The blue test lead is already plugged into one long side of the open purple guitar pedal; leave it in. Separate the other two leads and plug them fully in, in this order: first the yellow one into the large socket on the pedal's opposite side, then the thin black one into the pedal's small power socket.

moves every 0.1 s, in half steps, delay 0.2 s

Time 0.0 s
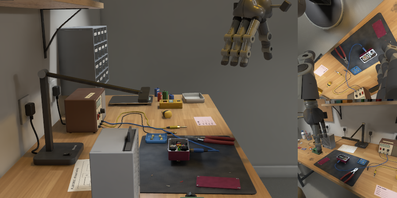C513 R573529509500600500427500431152t500408676i530590678m500590678r470590678e665435535

hold
Ri500503499r500503499
Ri500513494r500513494
Ri500520490r500520490
Ri500528482r500528482
Ri500522485r500522485
Ri500515489r500515489
Ri500507494r500507494
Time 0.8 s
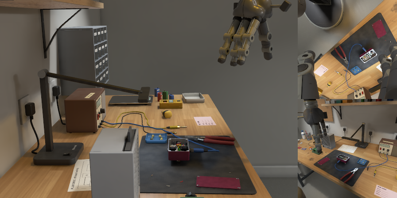C513 R573529509500600500427500431152t500407676i530618663m500590678r470618663e665435535

hold
Rt500501500m500499500
R496504502500502500500t500509500m500491500
R491512504500504500500t500512500m500488500
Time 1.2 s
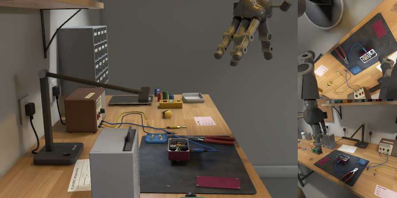C513 R573529509500600500427500431152t500407676i530621660m500590678r470621660e665435535

R479524508500510500500t500511500m500489500
R467536512500516500500t500509499m500490499
R456550518500520500500t500508499m500489499
R447560521500524500500t500507500m500489500
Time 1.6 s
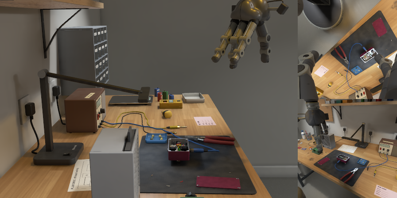C513 R570533510500600500424500436135t500419676i530620661m500577679r470620661e660436534

R441566522499528502500t500506500m500488500
R437568522499530502500t500507500m500488500
R439568523501530503500t500508500m500488500
R439570523501530503500t500508500m500495500
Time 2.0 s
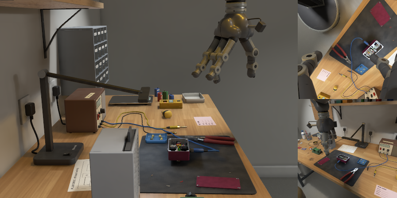C513 R558547515501600500413501451113t500427676i530620661m500563678r470620661e644439532

R439568523499528502500t500509500m500495500
R437568522499528502500t500509500m500496500
R440568521501528503500t500509500m500496500
R441568520501528503500t500509499
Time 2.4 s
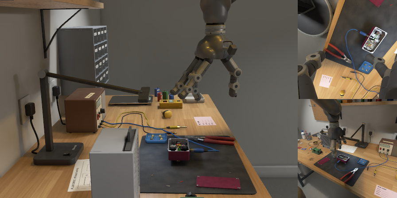C513 R544562520501600500404501472095t500436676i530620661m500555678r470620661e627446531

R443562512499526502500t500505500i500503497m500487499r500503497
R447556505499522502500t500500499i500504496m500499500r500504496
R456548491501518503500t500501500
R465540476501514503500t500503500
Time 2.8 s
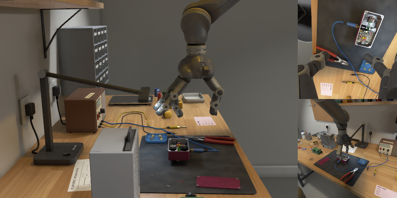C513 R530578523501600500400501494079t500444676i530619662m500546678r470619662e613455530

R472532466501510503500t500503500
R474528463499508502500e476526471
R477524465499506502500e479524473
R482520468e483520482
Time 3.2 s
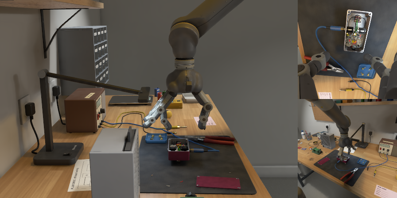C513 R523585517501600500400501503082t500446676i530619662m500551678r470619662e605462525

R489514477502502501500
R492508486
R495504492499502502500
hold
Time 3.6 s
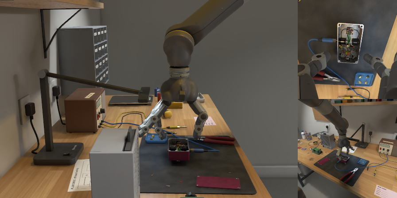C513 R520589511500600501400500505081t500446676i530619662m500551678r470619662e602466521

R500500500
hold
Rt500501500i500505495m500499500r500505495
R501504503t500502500m500497500r500505496
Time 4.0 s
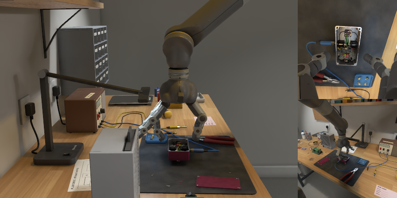C513 R520589511500600500400500506081t500446676i530619662m500551678r470619662e602466521

R502514504t500506500i500503498m500492500r500503498
R501524503t500502500i500505495m500498500r500505496
R499530502t500506500i500503497m500492499r500502498
R499528502t500501500i500504497m500502500r500503498
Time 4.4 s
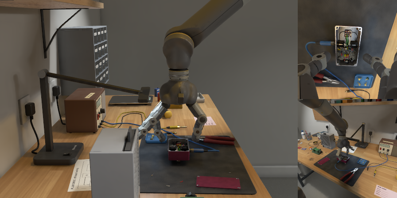C513 R520592511500600500400500506073t500449676i530621660m500546678r470622659e601467522

R502522501r500502498
R502512501500500500500t500499500
hold
R500500500
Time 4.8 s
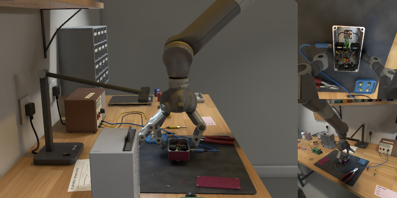C513 R520597512500600500400500506073t500451676i530624657m500547678r470624657e599469521

Rt500505494m500495494
Rt500510488m500488483
Rt500512483m500488483
Rt500508494i500499501m500498500r500499501
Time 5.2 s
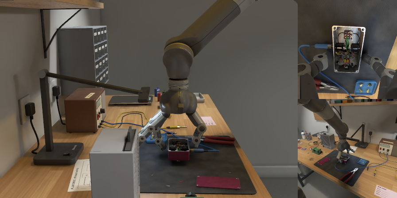C513 R520597512500600500400500506059t500457669i530624657m500539668r470625657e599469521

Rt500504502i500495504m500496506r500495505
Rt500504506i500493506m500490506r500493506
Ri500492506m500486499r500493506
Rt500506500i500492506m500486496r500492506
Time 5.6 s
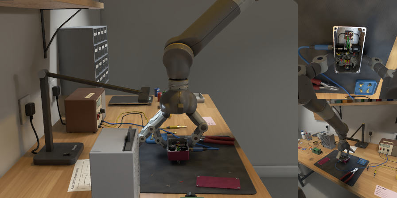C513 R520597512500600500400500506058t500459668i530621660m500540671r470621660e599469521

Rt500507497i500492506m500488495r500492506
Rt500508497i500492505r500492506
Ri500492505r500492505
Ri500492505m500489497r500492505
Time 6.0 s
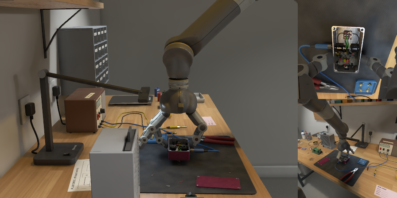C513 R520597512500600500400500506057t500458669i530611667m500538670r470612667e599469521

Ri500492505
R503500499500498500500i500492505r500494504
R507500497500492500500i500492504r500495503
R512500496500484500500
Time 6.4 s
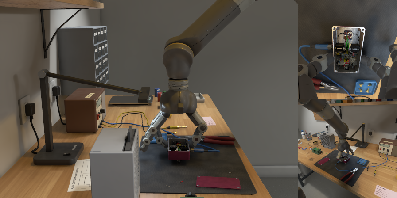C513 R520597512500600500400500505057t500458668i530601674m500539670r470603673e599469521

R519500495500476500500r500499500
R522500495500472500500i500497501
R524500496501470498500r500499500
R521500497501476498500r500497501
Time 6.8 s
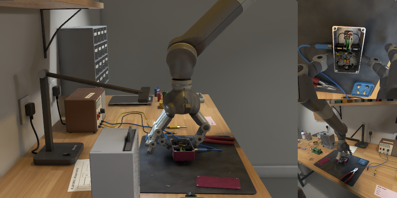C513 R524597510500600500401500486057t500458668i530595676m500539670r470601674e601467523

R514500497500482500500t500506499
R508500498500490500500t500503500m500494499r500499500
Rt500500501m500500501r500503499
Rt500498503m500502503r500503499
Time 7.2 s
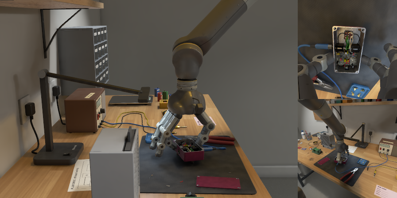C513 R526597510500600500403500475057t500458669i530594676m500539670r470598675e602465524

Rt500497504m500502505
Rt500496507m500503507
Rm500502506
Rt500498504
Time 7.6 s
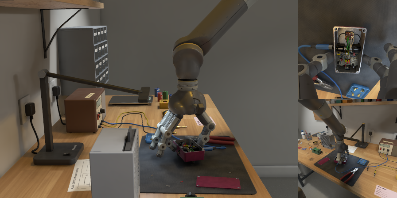C513 R527597510500600500403500475065t500455673i530594676m500543675r470601674e602465524

Rt500499501i500514493m500501501r500511493
Rt500499500i500517491m500501500r500515490
Ri500517490r500519487
Ri500516489m500501500r500514489
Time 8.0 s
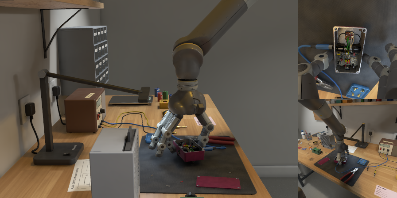C513 R527597510500600500403500475070t500452676i530607670m500545678r470611667e602465524

Ri500514490m500501500r500510492
Rt500499500i500511492
R500496500
R502490501i500502498
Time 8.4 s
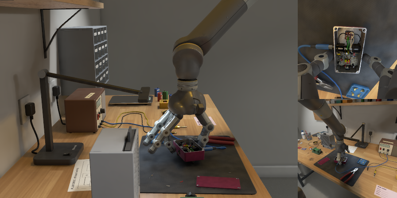C513 R527597510500600500403500475071t500452676i530623658m500546678r470624658e602465524

R502480501
R502472501t500500499m500500499
R501466506500504500500t500507490m500491486
R502466513498510499500t500511485m500489482
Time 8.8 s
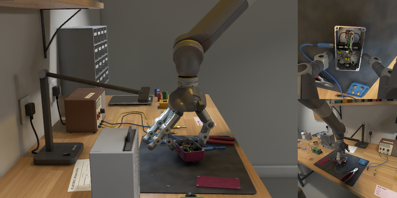C513 R527593510500600500403500475071t500451676i530622659m500546678r470624657e604464524

R504472524498518499500t500511484m500490485
R505480534500526500500t500510489m500490493
R507486542500532500500m500489498
R508490547500534500500m500489499
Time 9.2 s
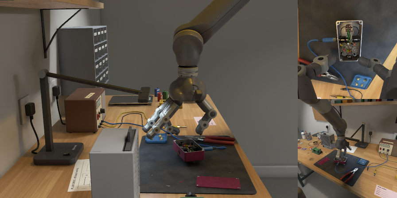C513 R528587516500600500400500491042t500466659i530622660m500531660r470624657e607460526

R509492550501536498500t500502500m500495500
R509492550501538498500t500504501m500497500
R508492547500538500500t500508501
R509492550500536500500t500503500i500502498m500498499r500499501
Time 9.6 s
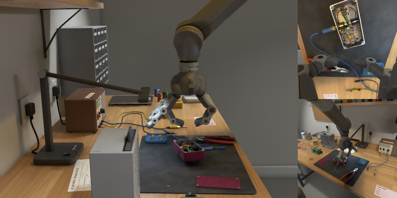C513 R529585525500600500401500516031t500469657i530622660m500523660r470624657e609458528

R506494551500536500500t500503499i500499500m500495498r500495504
R503496552500536500500t500499500i500503497m500499500r500501500
R501500555500536500500t500502499i500503498m500496499r500499501
R499502558500538500500t500502500i500506494m500502501r500503497
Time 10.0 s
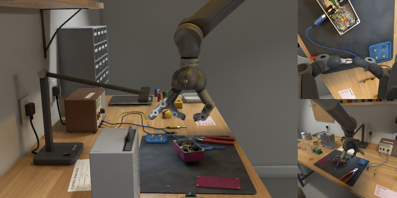C513 R531584536500600500410500543023t500474657i530619662m500520659r470621660e610457531

R496504559500538500500i500504496m500498500r500501500
R494504560500536500500t500502501i500503497m500502501r500502498
R494504560500536500500r500501499
R495502561500536500500
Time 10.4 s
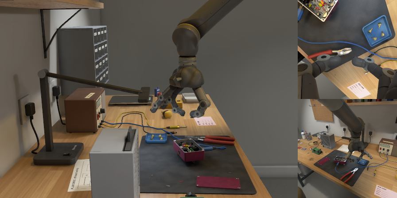C513 R530585551500600499428500569021t500475658i530624657m500520660r470624657e609458534

R496504559501536498500
R495504561502536501500
R494506560502536501500
R494510555500534500500e481518507
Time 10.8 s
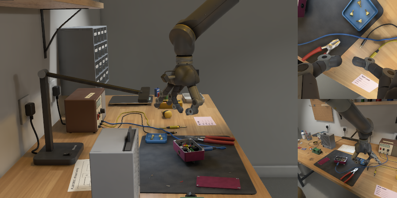C513 R529585563500600500447500585022t500476658i530624657m500521660r470624657e606460537

R492518551500532500500
R489524548500528500500
R489528545502526501500
R486534541502524501500
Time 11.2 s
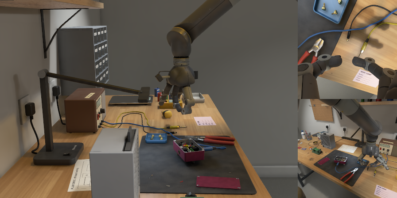C513 R527589574501600499470501595022t500476658i530624657m500521660r470624657e601465539

R485534535500520500500
R488530530500518500500
R492522524501514503500
R497514517501510503500
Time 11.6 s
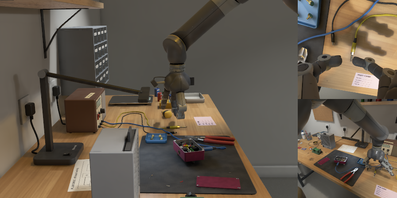C513 R524596582501600500486501599022t500476658i530624657m500521660r470624657e595472542

R498506511
hold
hold
R501500498
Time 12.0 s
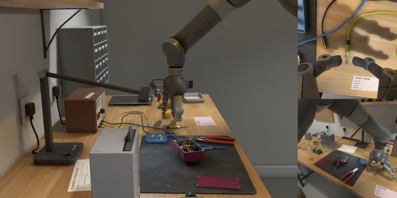C513 R523598585500600500490500600022t500476658i530624657m500521660r470624657e594474544

hold
R500502500
R500504500500498500500
R499508502500494500500
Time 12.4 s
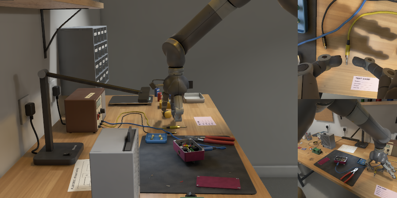C513 R523599585500600500490500599022t500476658i530624657m500521660r470624657e594474544

R498510503500494500500
R499510502500494500500
R500510500
R500510500
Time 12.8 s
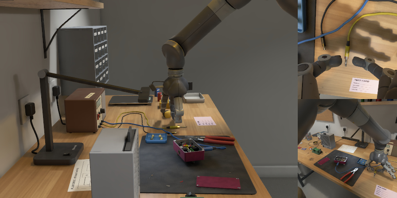C513 R523601585500600500485500599022t500476658i530624657m500521660r470624657e593475544

R499512502
R499512502
R500510500
R501510498
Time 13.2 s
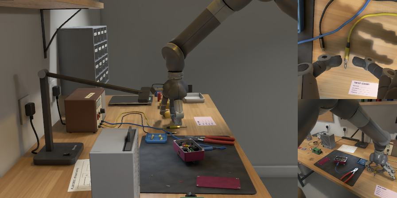C513 R523603585500600500485500599022t500476658i530624657m500521660r470624657e592476545

R502512501
R502510501
R500508500
R500506500
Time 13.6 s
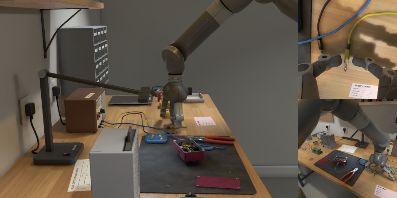C513 R523605585500600500486500599022t500476658i530624657m500521660r470624657e591477545

R500504500
R500504500
R500506500
R500508500
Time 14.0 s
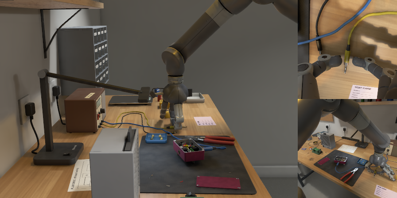C513 R523607585500600500485500599022t500476658i530624657m500521660r470624657e591478545

R500506500
R500500500
Rm500501500
hold
hold
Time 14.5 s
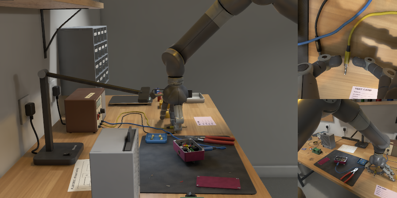C513 R523607585500600500485500599022t500476658i530624657m500522660r470624657e591478545

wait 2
Rt500501500m500499500
R502500501t500505500m500495500
R502502501
Rm500495500
R500502500t500503500m500495500
Rt500503500m500495500
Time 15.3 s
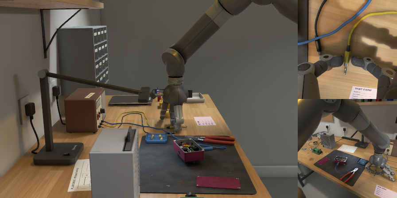C513 R523607585500600500485500599013t500481658i530624657m500517660r470624657e591478545

R500504500t500503500m500495500
Rt500504500m500499500
R500502500t500500499i500499501m500498499r500499501
Rt500501499i500494505m500496498r500495505
Ri500493506r500493506
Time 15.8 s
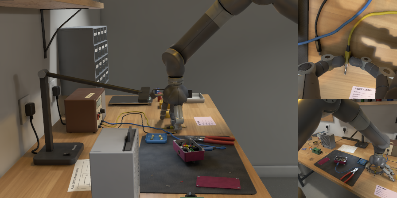C513 R523607585500600500485500599008t500483658i530624657m500514660r470624657e591478545

Rt500502499i500492506m500495498r500493506
R500502500i500492506r500492506
Rt500503499i500492506r500492506
R501504498
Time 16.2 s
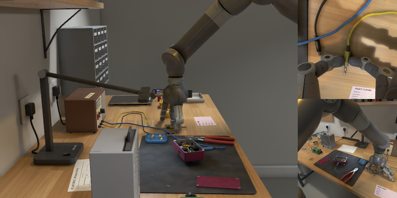C513 R523607585500600500486500599007t500482658i530619662m500513659r470620661e591478545

Ri500492506r500492506
hold
hold
R502502497i500492505r500492506
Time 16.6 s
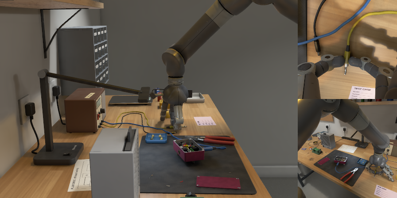C513 R523607586499600502486498599007t500482658i530616664m500513659r470616664e591478545

R502496497
R502490497i500492505r500492505
R501484498i500492505r500495503
R500480500i500492505r500497502
